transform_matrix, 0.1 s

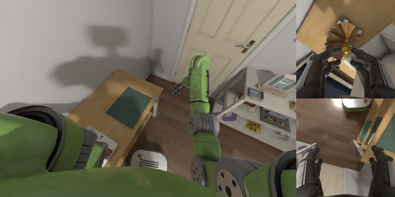R 568 -177 277, 0 0 -100, 0 100 0, 126, tips 18 -74 147, 18 74 147, -18 74 147, -18 -74 147. L 44 650 227, -7 -3 -100, 41 -91 0, 26, tips 19 21 146, 18 -21 147, -18 -21 146, -18 20 146. Base. Camera 101 14 871, 53 9 -85, 17 -99 0
right matrix: -1.000 0.000 -0.002 0.568 0.000 1.000 -0.001 -0.177 0.002 -0.001 -1.000 0.277; gripper: 0.126; thumb: 0.018 -0.074 0.147; index: 0.018 0.074 0.147; middle: -0.018 0.074 0.147; ring: -0.018 -0.074 0.147
left matrix: 0.911 0.408 -0.066 0.044 0.407 -0.913 -0.030 0.650 -0.072 0.001 -0.997 0.227; gripper: 0.026; thumb: 0.019 0.021 0.146; index: 0.018 -0.021 0.147; middle: -0.018 -0.021 0.146; ring: -0.018 0.020 0.146
base: 0.000 0.000 0.000

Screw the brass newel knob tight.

left matrix: 0.670 0.741 -0.049 0.049 0.739 -0.671 -0.055 0.644 -0.074 0.000 -0.997 0.227; gripper: 0.024; thumb: 0.019 0.018 0.146; index: 0.018 -0.018 0.147; middle: -0.018 -0.019 0.146; ring: -0.018 0.018 0.147
